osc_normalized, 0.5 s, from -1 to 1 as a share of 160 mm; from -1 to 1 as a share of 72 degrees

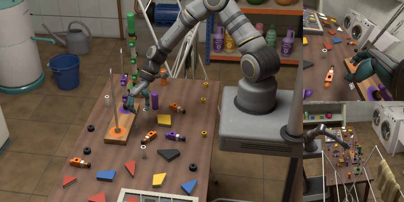R 479 -2 118, -18 27 -94, 83 56 0, 35, tips 12 15 105, 20 63 105, 5 63 105. Base. Camera 158 1237 1069, 18 -79 -58, -98 -19 -4

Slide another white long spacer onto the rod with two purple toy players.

[-0.021, 0.543, -0.266, -0.016, -0.006, 0.198, 0.12, 0.000, 0.000, 0.000, 0.000, 0.000, 0.000, 0.000, 0.000, 0.000, 0.000, 0.000, 0.000]
